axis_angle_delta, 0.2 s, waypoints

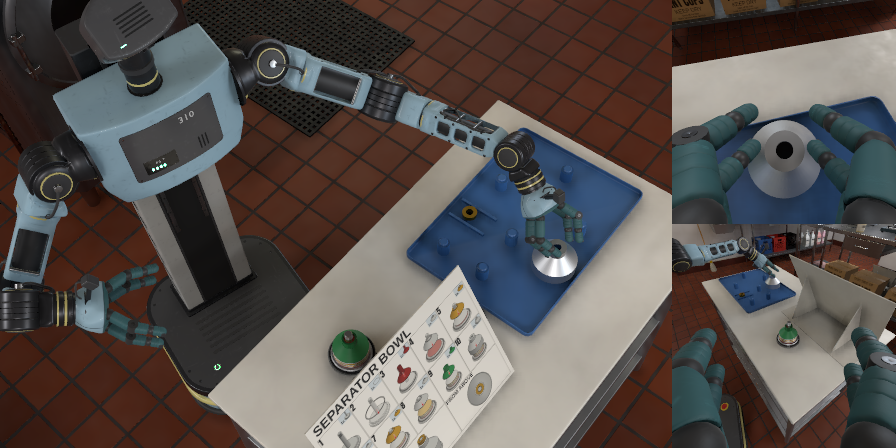R 411 -196 344, 33 87 -37, 94 -34 3, 112, tips 19 -66 131, 19 66 131, -19 66 131, -19 -66 131. L 631 581 100, 75 2 -66, 3 -100 0, 42, tips 19 29 131, 19 -30 131, -19 -30 131, -19 30 131. Base. Camera 1246 -214 1627, -51 24 -83, 54 84 -9

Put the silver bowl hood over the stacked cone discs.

right position: 0.0 0.0 0.0
left position: -0.1 0.0 -1.1; gripper: 3.2; thumb: 0.0 -0.8 -0.2; index: 0.0 1.2 -0.3; middle: 0.0 1.1 -0.3; ring: 0.0 -1.2 -0.3
base: 0.0 0.0 0.0
